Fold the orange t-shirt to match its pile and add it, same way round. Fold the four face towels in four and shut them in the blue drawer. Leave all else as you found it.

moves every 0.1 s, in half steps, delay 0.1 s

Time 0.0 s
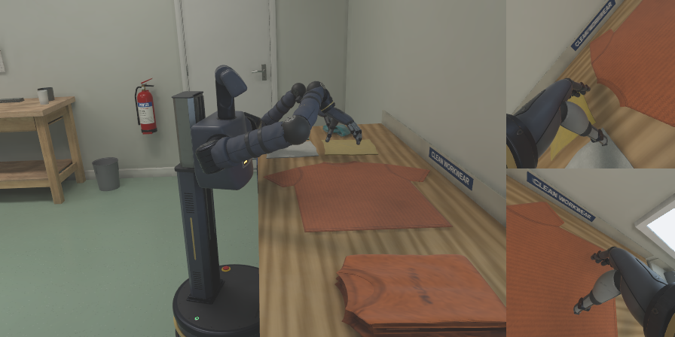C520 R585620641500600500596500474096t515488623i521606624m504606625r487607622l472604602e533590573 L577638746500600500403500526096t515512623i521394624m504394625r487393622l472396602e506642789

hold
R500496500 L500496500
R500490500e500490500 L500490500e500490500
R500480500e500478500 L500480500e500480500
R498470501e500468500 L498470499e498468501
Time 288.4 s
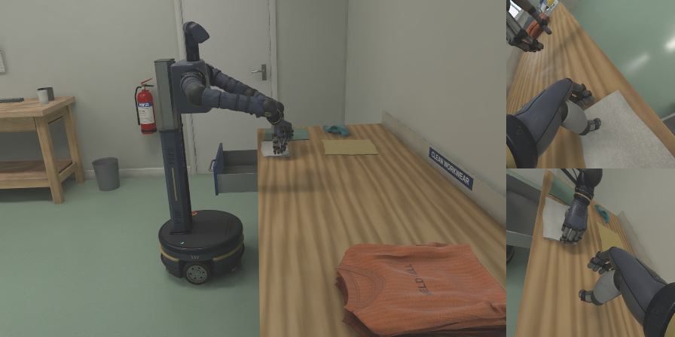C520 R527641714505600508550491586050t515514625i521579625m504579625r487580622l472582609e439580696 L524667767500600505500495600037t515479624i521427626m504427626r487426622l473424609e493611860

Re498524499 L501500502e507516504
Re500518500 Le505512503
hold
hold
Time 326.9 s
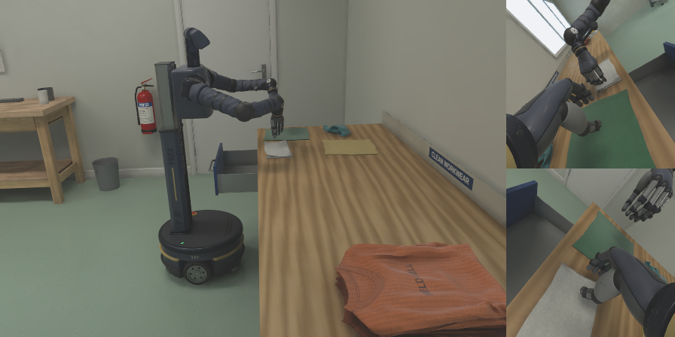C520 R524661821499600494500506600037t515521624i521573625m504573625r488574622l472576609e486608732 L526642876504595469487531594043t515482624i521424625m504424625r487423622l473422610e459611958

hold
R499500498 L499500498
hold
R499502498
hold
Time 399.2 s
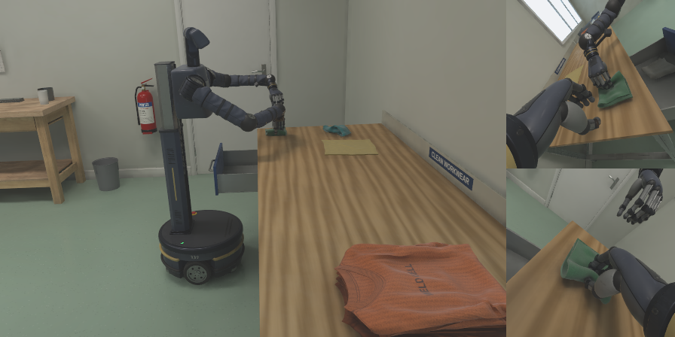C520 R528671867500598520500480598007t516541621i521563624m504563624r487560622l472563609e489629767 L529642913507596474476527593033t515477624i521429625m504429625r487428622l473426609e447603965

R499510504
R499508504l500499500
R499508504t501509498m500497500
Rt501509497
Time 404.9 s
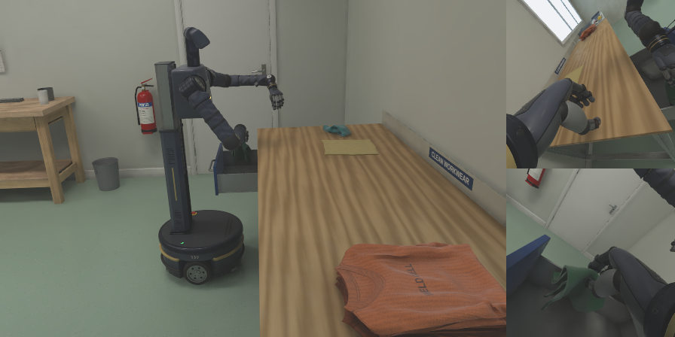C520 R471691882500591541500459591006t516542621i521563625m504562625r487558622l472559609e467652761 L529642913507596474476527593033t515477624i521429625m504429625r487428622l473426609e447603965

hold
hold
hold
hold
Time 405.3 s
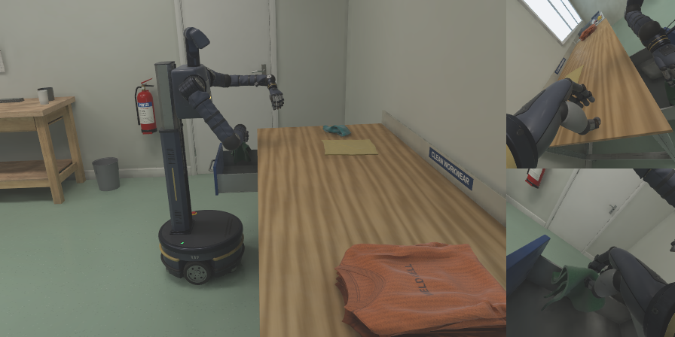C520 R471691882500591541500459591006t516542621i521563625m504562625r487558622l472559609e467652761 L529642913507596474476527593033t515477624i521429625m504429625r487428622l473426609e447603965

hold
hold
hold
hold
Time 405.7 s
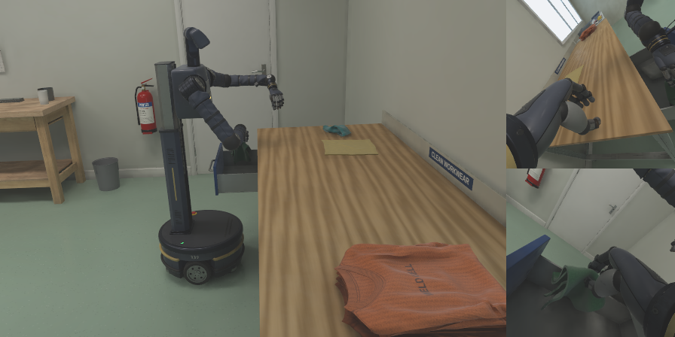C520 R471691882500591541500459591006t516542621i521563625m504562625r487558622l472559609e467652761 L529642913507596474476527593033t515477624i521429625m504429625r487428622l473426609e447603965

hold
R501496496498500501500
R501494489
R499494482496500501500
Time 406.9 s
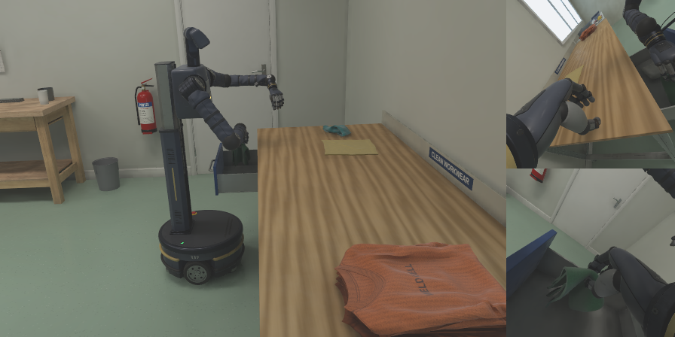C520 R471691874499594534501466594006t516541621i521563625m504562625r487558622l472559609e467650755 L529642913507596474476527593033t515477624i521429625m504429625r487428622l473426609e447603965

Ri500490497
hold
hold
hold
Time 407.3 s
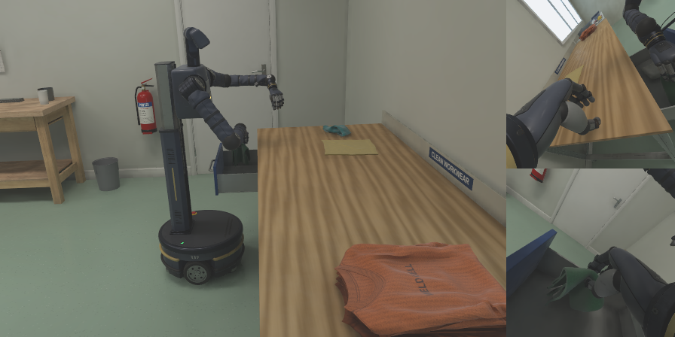C520 R471691874499594534501466594006t517541621i521562625m504562625r487558622l472559609e467650755 L529642913507596474476527593033t515477624i521429625m504429625r487428622l473426609e447603965

hold
hold
hold
hold
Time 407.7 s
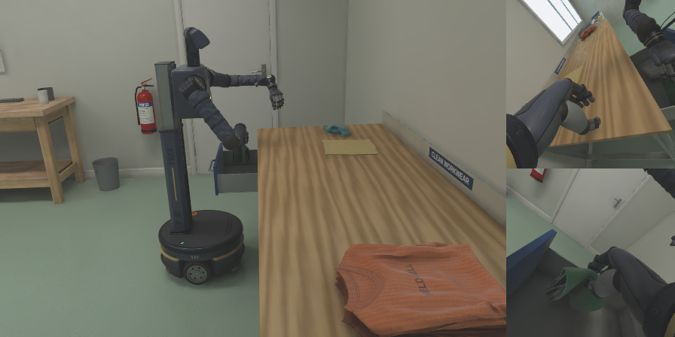C520 R471691874499594534501466594006t517541621i521562625m504562625r487558622l472559609e467650755 L529642913507596474476527593033t515477624i521429625m504429625r487428622l473426609e447603965

hold
hold
hold
hold
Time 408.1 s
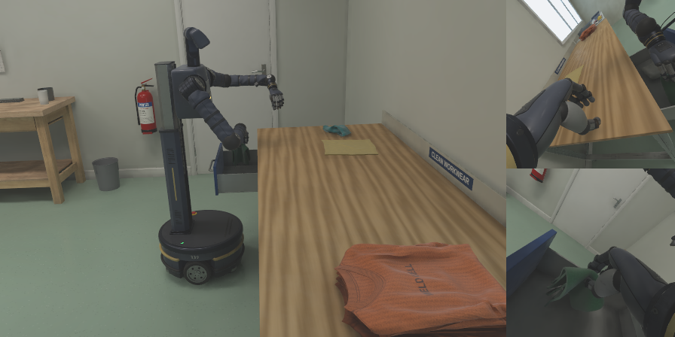C520 R471691874499594534501466594006t517541621i521562625m504562625r487558622l472559609e467650755 L529642913507596474476527593033t515477624i521429625m504429625r487428622l473426609e447603965

hold
hold
hold
hold
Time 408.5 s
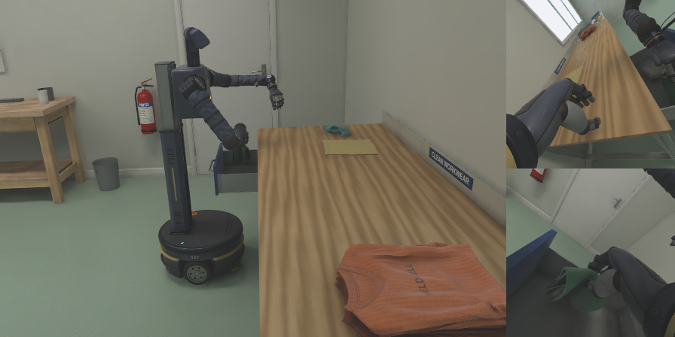C520 R471691874499594534501466594006t517541621i521562625m504562625r487558622l472559609e467650755 L529642913507596474476527593033t515477624i521429625m504429625r487428622l473426609e447603965

R499504504504500499500
R499508511508500498500
R498514513515500500500
R500520513519500501500
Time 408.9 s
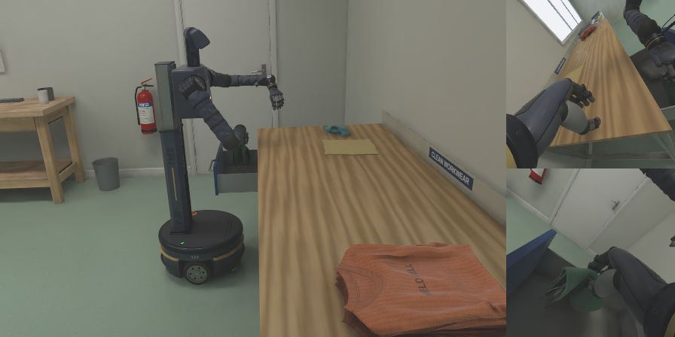C520 R471692875500593538500462593006t517541621i521562625m504562625r487558622l472559609e466650756 L529642913507596474476527593033t515477624i521429625m504429625r487428622l473426609e447603965

R501526504516500499500
R502528491510500499500
R500528479506500500500
R500526471
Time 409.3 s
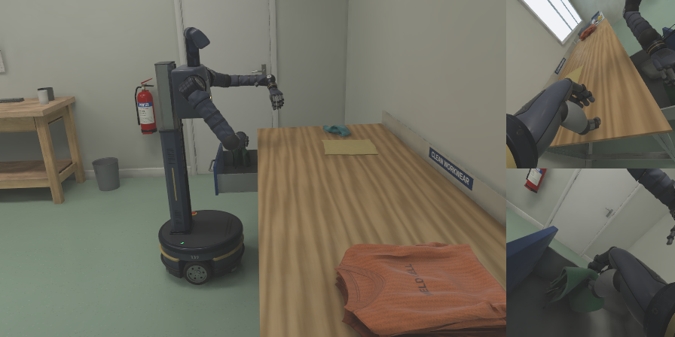C520 R471698875500588547500453588006t517542621i521563625m504562625r487558622l472559609e467650755 L529642913507596474476527593033t515477624i521429625m504429625r487428622l473426609e447603965

R501522468502500499500
R499520469
R498520467
R498520467
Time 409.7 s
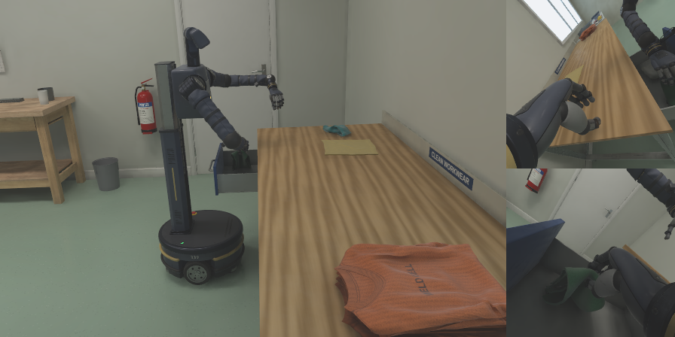C520 R471703869500588548500452588006t517542621i521563625m504562625r487558622l472559609e469647750 L529642913507596474476527593033t515477624i521429625m504429625r487428622l473426609e447603965

R500520466
R499520469
R500522471
R500524471498500501500
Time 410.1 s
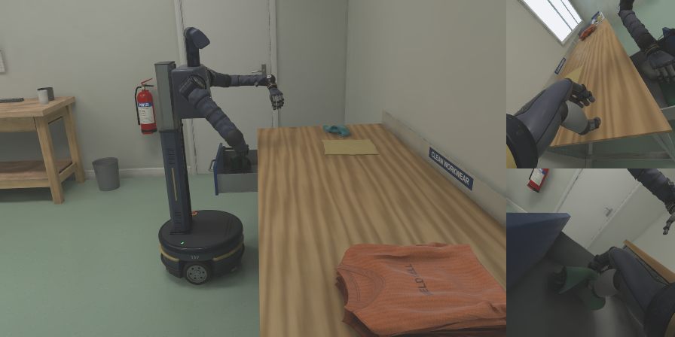C520 R471708862500588548500452588006t517541621i521563625m504562625r487558622l472559609e471643747 L529642913507596474476527593033t515477624i521429625m504429625r487428622l473426609e447603965

R500524473
R498526473498500501500
R499528475
R499528477
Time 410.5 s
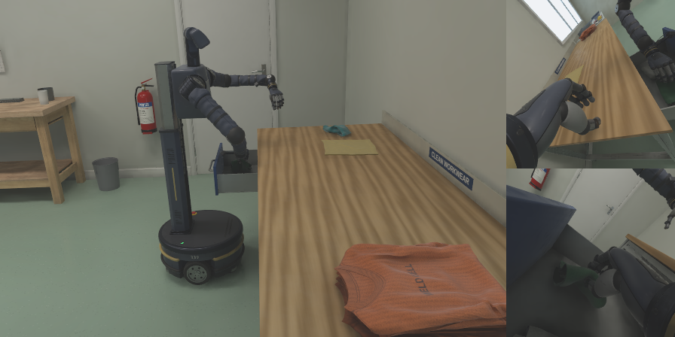C520 R471713856500588547501453588006t517541621i521563625m504562625r487558622l472559609e474640745 L529642913507596474476527593033t515477624i521429625m504429625r487428622l473426609e447603965

R500528479
R499530482
R499530484
R500526485
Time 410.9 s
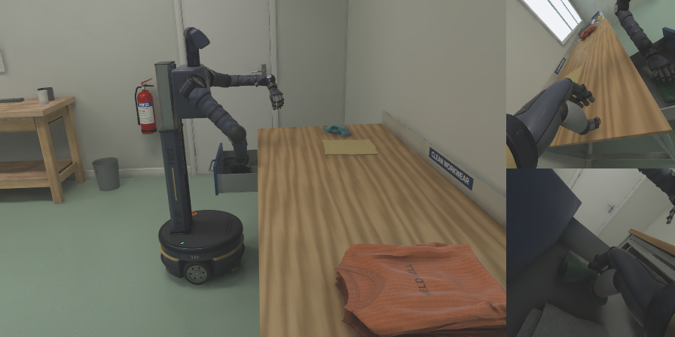C520 R471720851499588547500453588006t517541621i521563625m504562625r487558622l472559609e475639746 L529642913507596474476527593033t515477624i521429625m504429625r487428622l473426609e447603965

R499520490
R500514494
hold
hold
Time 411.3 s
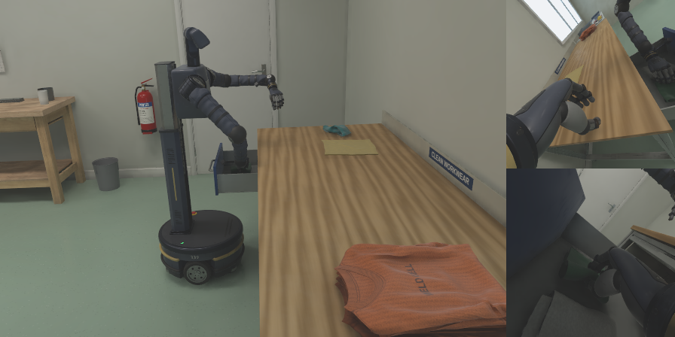C520 R471724849499588547500453588006t517541621i521563625m504562625r487558622l472559609e475639747 L529642913507596474476527593033t515477624i521429625m504429625r487428622l473426609e447603965

hold
R499500498t500508497i499491497
R499502496t499499501i499496499m500499500r500504500l500504500
R498502494t499489502i500502500m500503500r500508500l500508500
Rt499486503i500504501m500504501r500508500
R501498496t499485502i500506500m500507500r500507500l500508500
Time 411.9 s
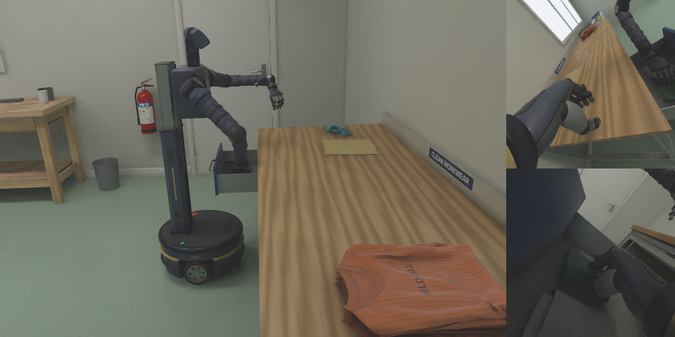C520 R471724849500588547500453588010t516538623i521563625m504563625r487562622l472563609e475639747 L529642913507596474476527593033t515477624i521429625m504429625r487428622l473426609e447603965

R501498496i500504500m500504500l500504500
R500498494i500504500m500504500r500504500l500505500
R500498494m500503500r500503500
R501498496t500498500i500504500m500504500r500504500l500504500
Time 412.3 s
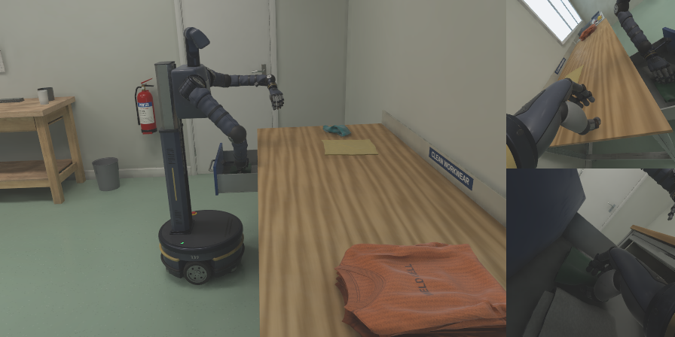C520 R471724848500588547500453588030t515523625i521569625m504569625r487569622l472570609e475639746 L529642913507596474476527593033t515477624i521429625m504429625r487428622l473426609e447603965

R499498496t500497500r500504500l500504500
R499498496t500496500i500504500m500503500r500504500l500504500
R501496496i500503500m500503500r500503500l500503500
R500496494t500497500i500504500m500504500r500503500l500503500
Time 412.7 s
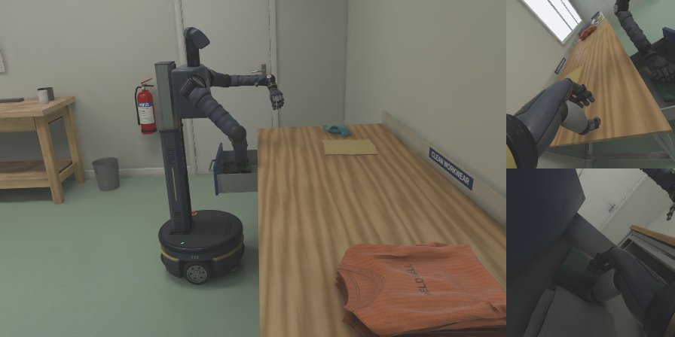C520 R471723847500588547500453588037t515521625i521573625m504573625r487574622l472575609e475638745 L529642913507596474476527593033t515477624i521429625m504429625r487428622l473426609e447603965

R498496494
R499490498498500501500t500498500
R501480498496500499500r500501500
R501464498492500500500
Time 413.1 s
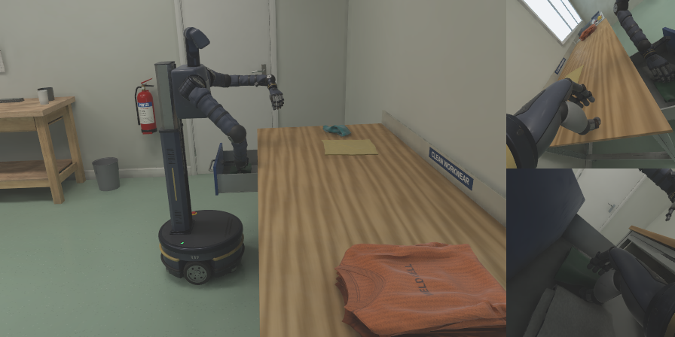C520 R471722846499589546500454589043t515518624i521577625m504576625r487576622l472578609e475637744 L529642913507596474476527593033t515477624i521429625m504429625r487428622l473426609e447603965

R499450496488500502500t500503500i500497500m500497500r500497500l500498500
R500438494485502500500t501506499m500499500r500497500
R500430492484502501500t500503500i500497500m500497500
R502428487482502501500t500506499i500497500
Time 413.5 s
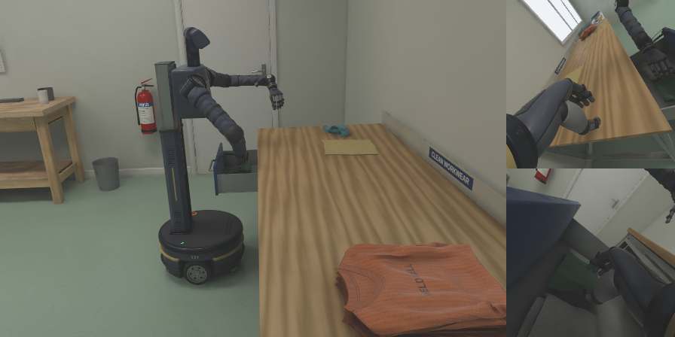C520 R471712845500592539501461592040t515520624i521575625m504575625r487575622l472577609e471636736 L529642913506596474476527593033t515477624i521429625m504429625r487428622l473426609e447603965

R504432484481502499500t500499500i500499500m500500501
R504438484483502499500m500499500
R504446486485502500500i500501500
R505460488490502501500
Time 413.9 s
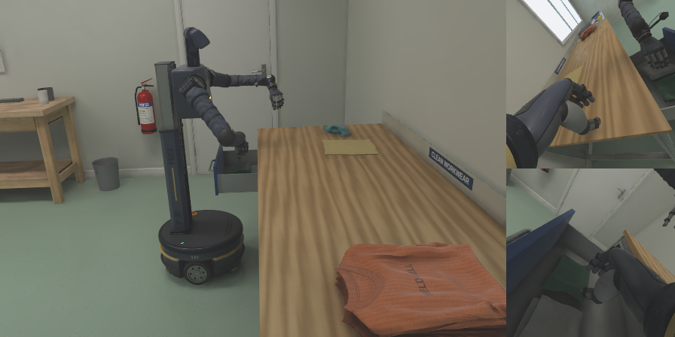C520 R472697841500597526502474597036t515522624i521573625m504574626r487574622l472576609e464636729 L529642913507596474476527593033t515477624i521429625m504429625r487428622l473426609e447603965

R502474493494502500500
R501488498
hold
R500500500
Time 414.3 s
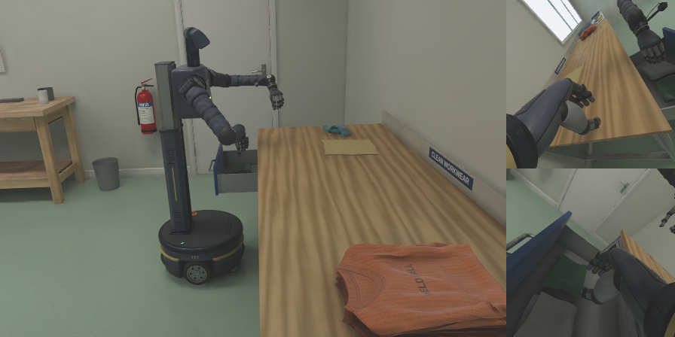C520 R472691839501598521504479598037t515521624i521573625m504573625r487574622l472576609e465635728 L529642913507596474476527593033t515477624i521429625m504429625r487428622l473426609e447603965

hold
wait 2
R500488494502500501500t500502500i500498500m500499500r500499500l500498500
R500474485504500501500t500506499i500496499m500498499
R501456475508500500500t500502500i500499500m500499500
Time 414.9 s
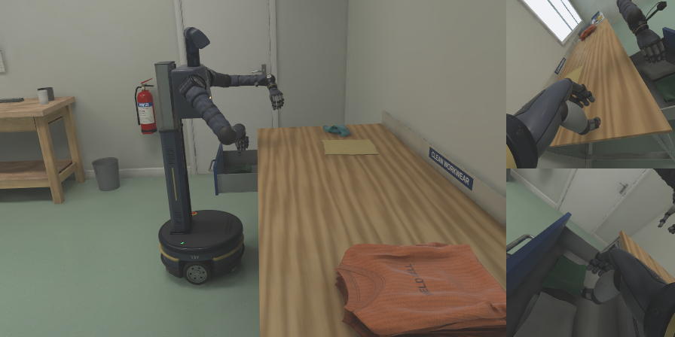C520 R472689838500598522504478598036t515522624i521572625m504573625r487573622l472575609e465634727 L529642913507596474476527593033t515477624i521429625m504429625r487428622l473426609e447603965

R504440465513500500500t500499500
R506430457516500499500t500497501m500501501
R506430452516500499500
R508438452516500499500
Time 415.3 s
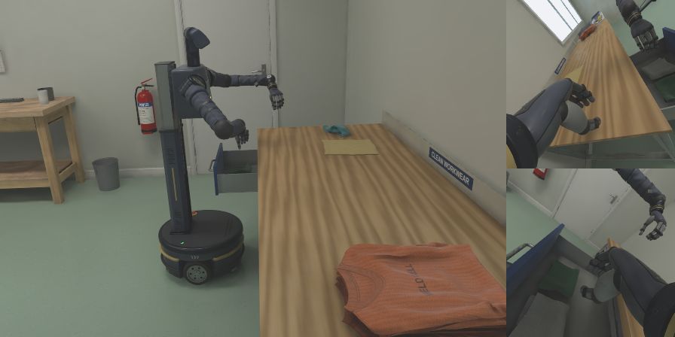C520 R473676830501595531504469595035t515522624i521572625m504572625r487573622l472575609e463624717 L529642913507596474476527593033t515477624i521429625m504429625r487428622l473426609e447603965

R514446450516500499500 L501500498t500501500i500499500m500499500r500499500l500499500
R520456448510502497500 L506500492501500498500
R528462448500504492500 L511500482503500495500
R538468447493506492500 L519502467504502493500t500501500
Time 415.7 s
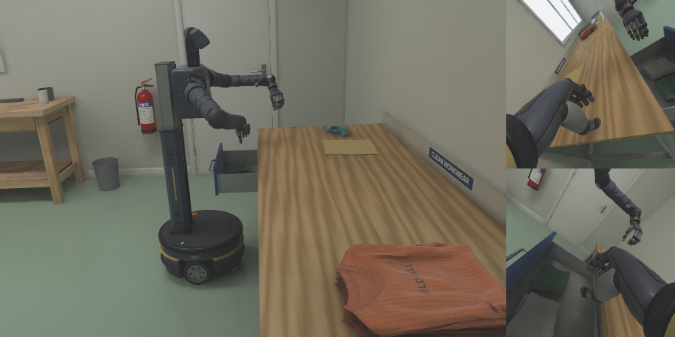C520 R477664820504592540504460592036t515522624i521572625m504573626r487573622l472575609e457608706 L530642912508596474477527593035t515478624i521428625m504428625r487427622l473426609e448603965

R550470445493506492500 L530502453505502490500
R562474444493506490500 L537504443507500488500
R571476443493506490500 L540504438506500486500
R573480445493506490500 L539506436506500486500
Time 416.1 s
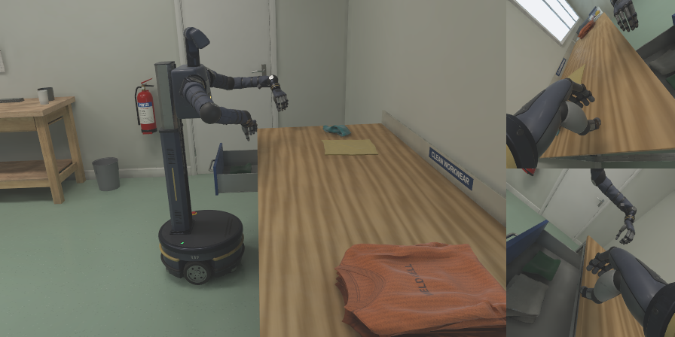C520 R489658807513593534505465593036t515522624i521572625m504573626r487573622l472575609e450601701 L537643902515597478479524595036t515479624i521428625m504428625r487427622l473425609e453607962

R574484448493506490500 L540508438506500486500
R573490451493506490500 L542508437507502483500
R572496453494506487500 L542508437507502483500
R571498458494506487500 L540508438506500486500e541512469
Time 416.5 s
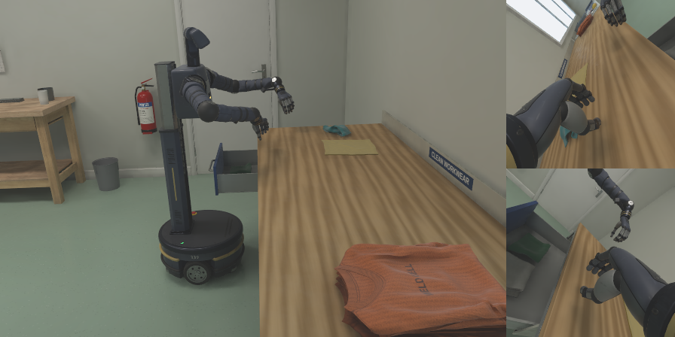C520 R506655796522593529507469595036t515522624i521572625m504573626r487573622l472575609e448599699 L547644888525595483483521596036t515479624i521428625m504428625r487427622l473425609e463612956

R569500460492506486500 L540510438506500486500e541508469
R572500462490506486500 L540510438507500483500
R574500463492504486500e521498508 L540510438507500483500
R574502463492504486500 L540510438504500486500
